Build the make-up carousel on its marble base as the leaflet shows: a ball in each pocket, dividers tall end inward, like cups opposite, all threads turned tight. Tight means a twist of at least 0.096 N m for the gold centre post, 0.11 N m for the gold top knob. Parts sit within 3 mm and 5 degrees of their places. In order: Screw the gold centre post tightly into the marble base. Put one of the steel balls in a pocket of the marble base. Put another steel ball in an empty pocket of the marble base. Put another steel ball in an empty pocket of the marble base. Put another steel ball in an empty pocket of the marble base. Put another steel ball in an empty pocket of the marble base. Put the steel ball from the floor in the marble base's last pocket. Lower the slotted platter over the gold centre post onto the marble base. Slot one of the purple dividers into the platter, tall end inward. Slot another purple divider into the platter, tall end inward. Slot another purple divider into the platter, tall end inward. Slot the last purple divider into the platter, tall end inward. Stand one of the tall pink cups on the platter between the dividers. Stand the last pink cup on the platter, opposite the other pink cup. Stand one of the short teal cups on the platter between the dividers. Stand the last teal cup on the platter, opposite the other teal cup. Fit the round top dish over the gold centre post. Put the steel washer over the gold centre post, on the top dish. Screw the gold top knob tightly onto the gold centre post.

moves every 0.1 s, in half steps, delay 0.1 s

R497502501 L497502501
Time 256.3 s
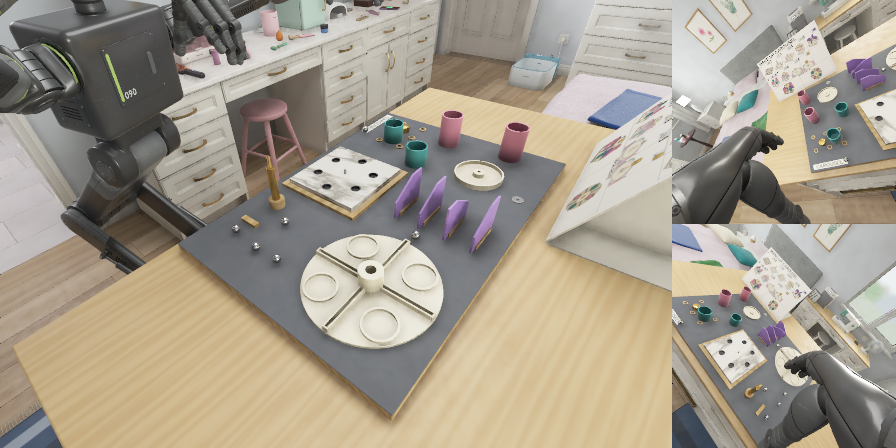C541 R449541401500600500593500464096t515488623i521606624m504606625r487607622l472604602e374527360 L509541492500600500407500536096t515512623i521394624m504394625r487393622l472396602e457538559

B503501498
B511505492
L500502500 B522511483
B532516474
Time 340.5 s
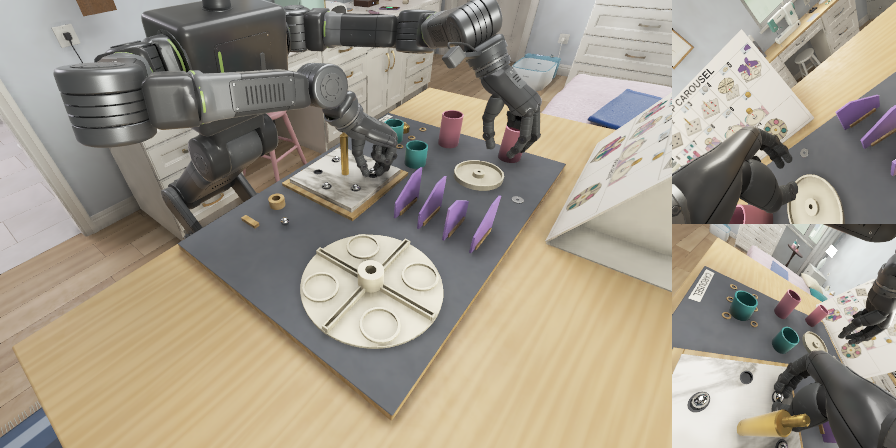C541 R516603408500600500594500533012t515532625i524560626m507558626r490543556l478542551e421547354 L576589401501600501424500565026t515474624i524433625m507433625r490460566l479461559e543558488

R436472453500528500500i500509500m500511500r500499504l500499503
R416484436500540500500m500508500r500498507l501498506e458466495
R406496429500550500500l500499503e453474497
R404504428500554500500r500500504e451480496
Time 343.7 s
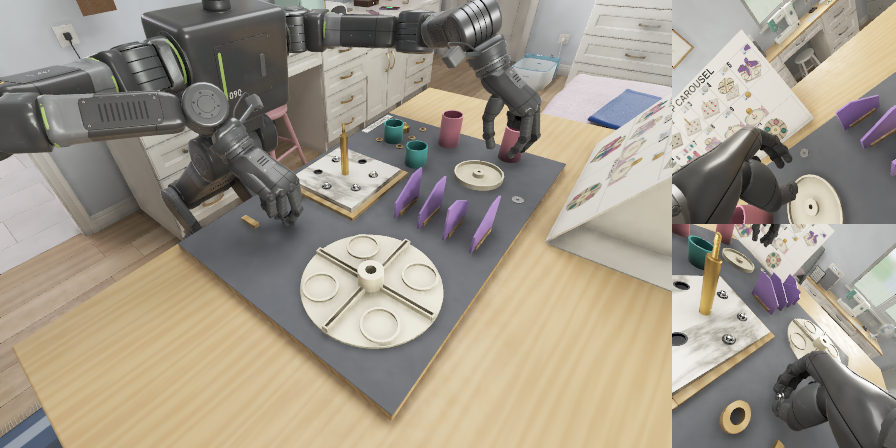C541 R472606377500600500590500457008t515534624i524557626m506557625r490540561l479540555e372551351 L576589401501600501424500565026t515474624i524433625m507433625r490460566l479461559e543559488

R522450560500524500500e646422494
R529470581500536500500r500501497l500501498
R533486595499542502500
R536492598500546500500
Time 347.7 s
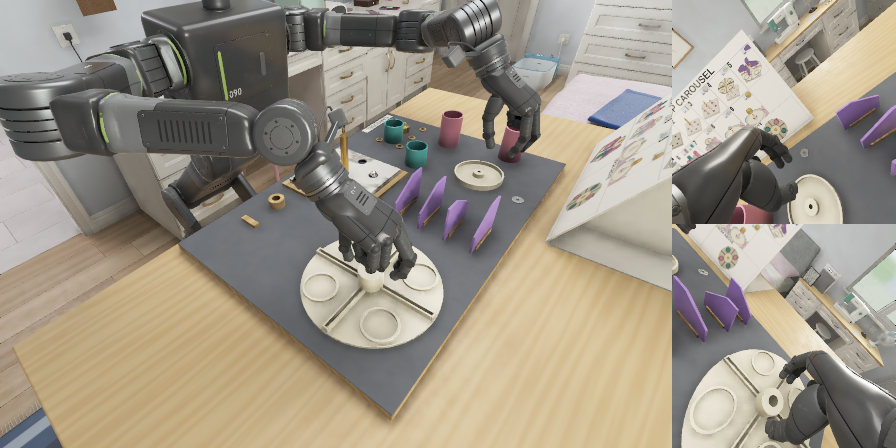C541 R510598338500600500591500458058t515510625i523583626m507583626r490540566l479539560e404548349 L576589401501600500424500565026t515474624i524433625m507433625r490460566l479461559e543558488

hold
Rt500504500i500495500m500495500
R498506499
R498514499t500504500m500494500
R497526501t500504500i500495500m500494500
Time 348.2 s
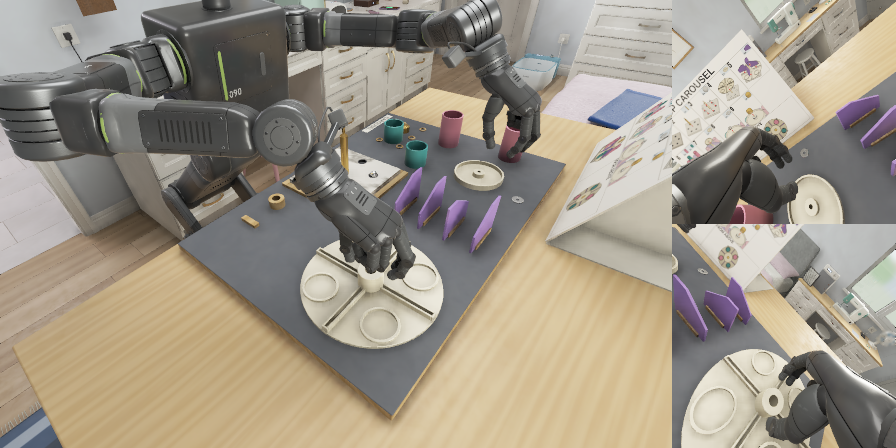C541 R510598338500600499591500458051t515513625i523579626m507579626r490540566l479539560e404548349 L576589401501600500424500565026t515474624i524433625m507433625r490460566l479461559e543558488

R497530501t500504500i500495500m500494500
R496528498t500504500i500495500m500494500
R496518498t500504500i500494500m500494500
Rt500505500i500494500m500494500
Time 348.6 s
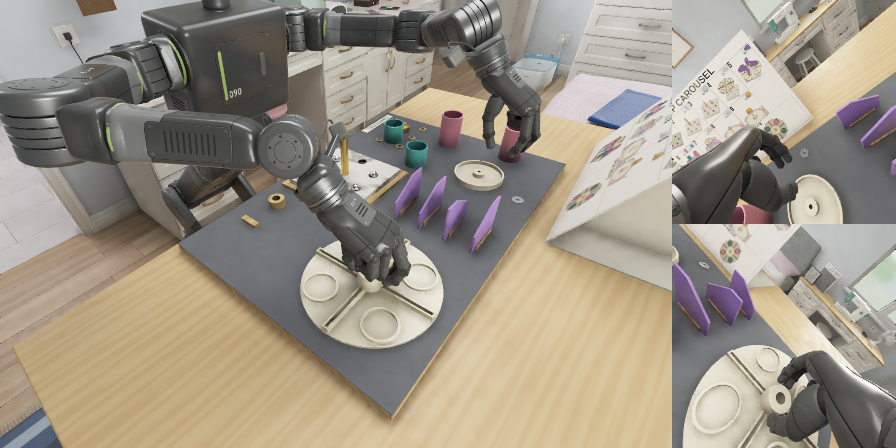C541 R510603338500600500591500458042t515516625i523574626m506573626r490540566l479539560e405550349 L576589401501600500424500565026t515474624i524433625m507433625r490460566l479461559e543558488

R498502499t500505500i500494500m500494500
Rt500505500i500494500m500499500
Rt501508499i500496499m500495498r500501499l500500499
R498500499t501516496i499493497m499492496r500500497l500500498
R496488503t502520495i499491497m499490496l501500497
R497470510t501516496i499493498m500492497r500500497
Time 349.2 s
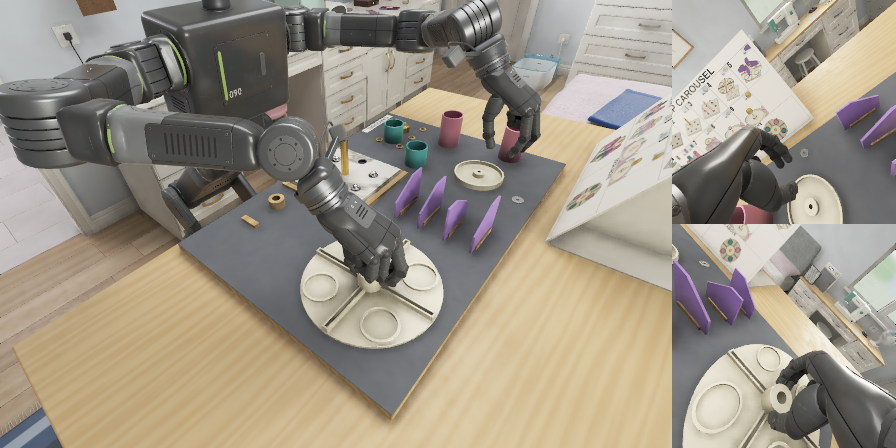C541 R510604338500600499591500458034t515520625i524569626m507568626r490540566l479539559e405550349 L576589401501600500424500565026t515474624i524433625m507433625r490460566l479461559e543558488

R495438529t501517496i499492498m500492497r500500497l501501497
R492414552t501519496i499491498m500491497r500500497e530440515
R489396572t502521494i499490497m500490496r500500497l500500498e532428520
R487392581r500500497l500500498e539424524
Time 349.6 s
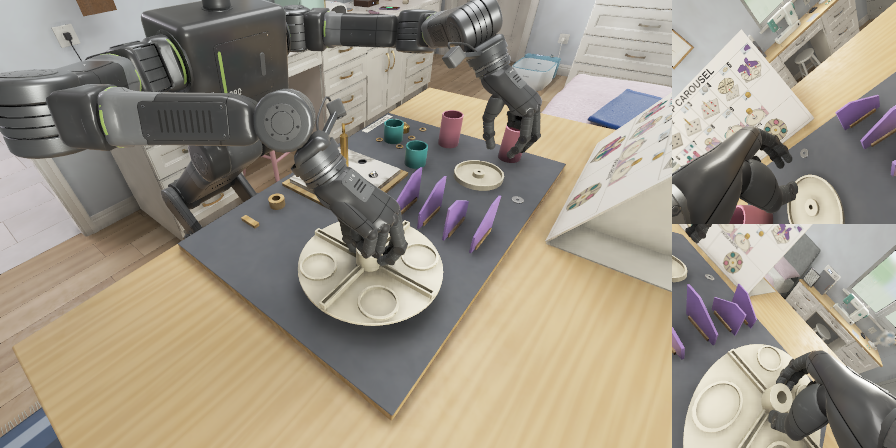C541 R510596342500600500591500458032t515521624i524569625m506568625r490540562l479539556e403546350 L576589401501600501424500565026t515474624i524433625m507433625r490460566l479461559e543558488

R488392588l500500498
R488392592502500501500t501521495r500501497l500501498
R485402602
R483414610
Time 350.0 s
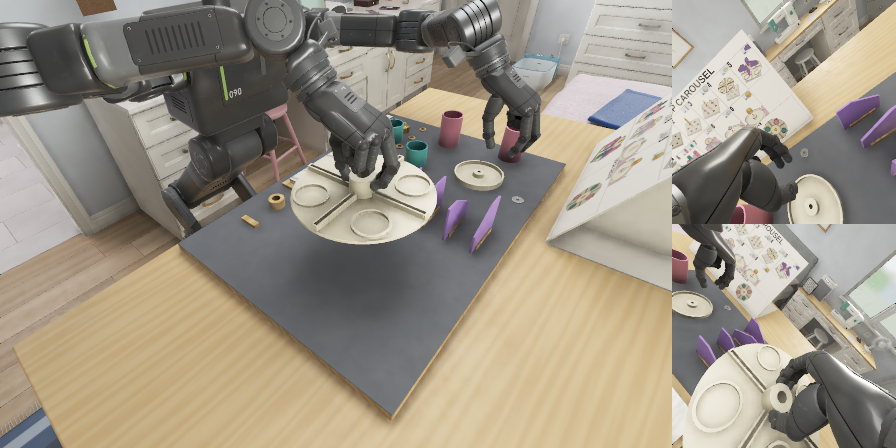C541 R508572361500600499591499458032t515521624i524569625m507568625r491540558l479540553e402534352 L576589401501600501424500565026t515474624i524433625m507433625r490460566l479461559e543558488

R482438623i498490498r499501499l500501499
R481464629e577426552
R481496633502502501500
R482520627t502521495r500502499l500501499
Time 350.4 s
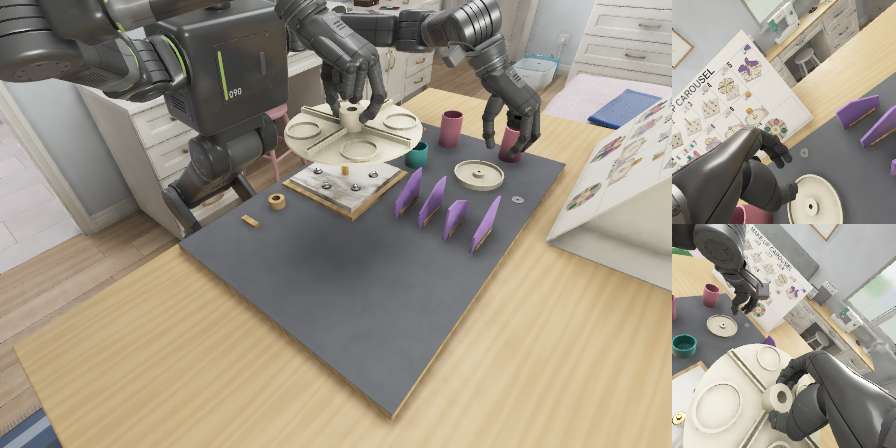C541 R505559385500600500591500458032t515521624i524569625m507568625r490541557l478541552e405524357 L576589401501600500424500565026t515474624i524433625m507433625r490460566l479461559e543558488

R483538610
R485542584
R489538550
R493532523
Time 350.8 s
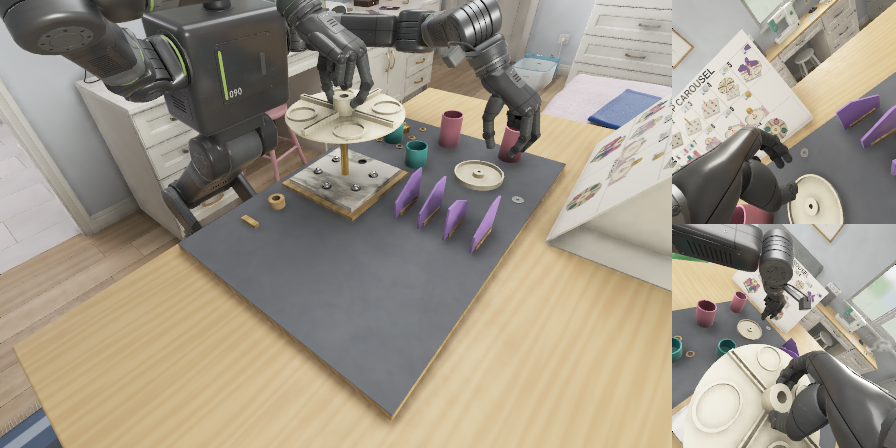C541 R502564406500600500590500457032t515521624i524569625m507568625r490543556l478542551e412519361 L576589401501600500424500565026t515474624i524433625m507433625r490460566l479461559e543558488

R496518504
hold
R497500496
hold
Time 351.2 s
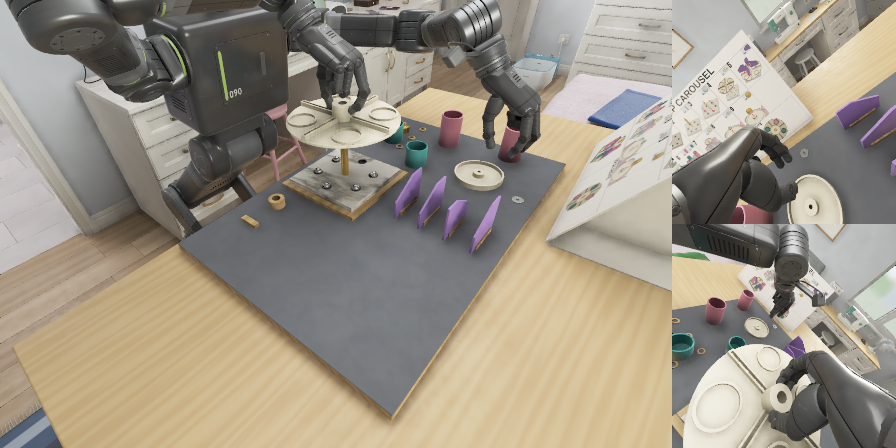C541 R502569411500600500590500457032t515521624i524569625m507568625r490543556l478542551e415519362 L576589401501600501424500565026t515474624i524433625m507433625r490460566l479461559e543558488

hold
hold
hold
R498498495
hold
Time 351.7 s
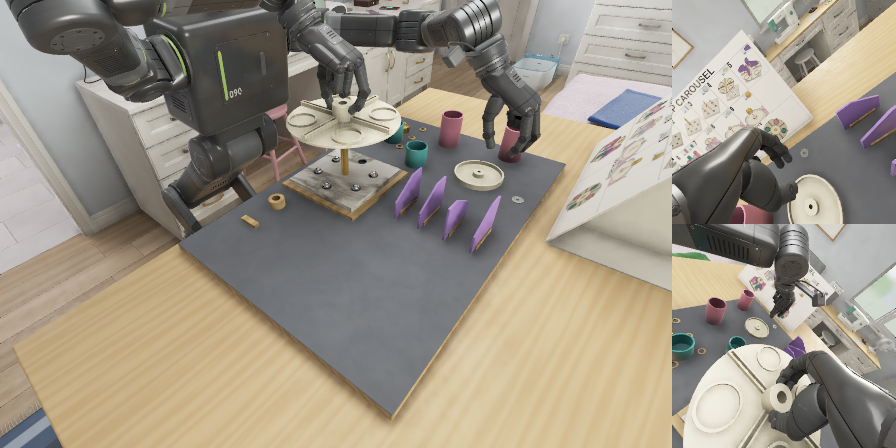C541 R502569411500600500590500457032t515521624i524569625m507568625r490543556l478542551e415519362 L576589401501600500424500565026t515474624i524433625m507433625r490460566l479461559e543558488

hold
hold
R497488487 L496490504t500502500i500498500m500498500
R499476475 L495478515
R502464445 L489468544
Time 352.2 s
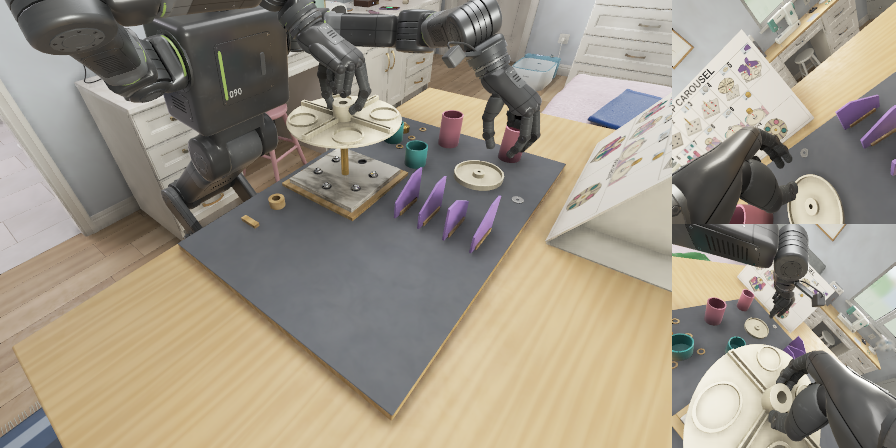C541 R502569411500600500590500457032t515521624i524569625m507568625r490543556l478542551e415519362 L576589401501600501424500565026t515474624i524432625m507432625r490460566l479461559e543558488

R504462415e516488512 L482470576
R509464386e511496505 L479474606
R513472370e514502503 L475480622
R514496364 L474486630501500503500
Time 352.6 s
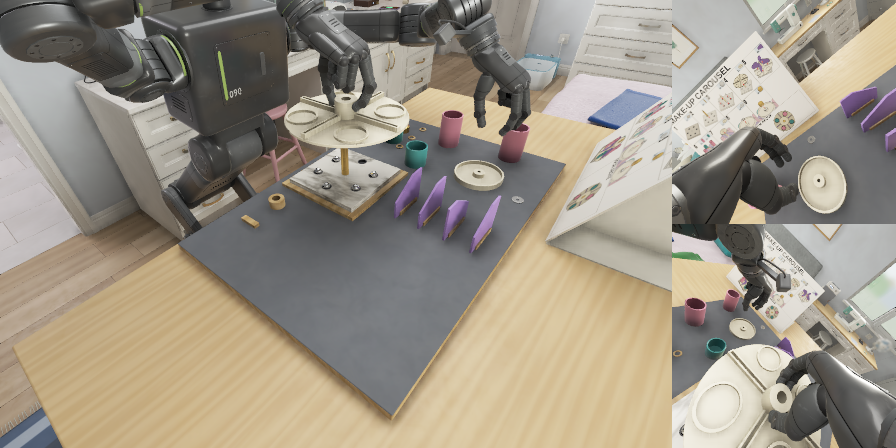C541 R503562399500600500590500457032t515521624i524569625m507568625r490543556l478542551e408521359 L574583412501600500424501565030t515475624i524431625m507431625r490460566l479461559e546557501

R512522363498498499500 L472488633
R510550371 L473488632501500503500
R510570380 L473486632
R509588393 L471484631e455500667
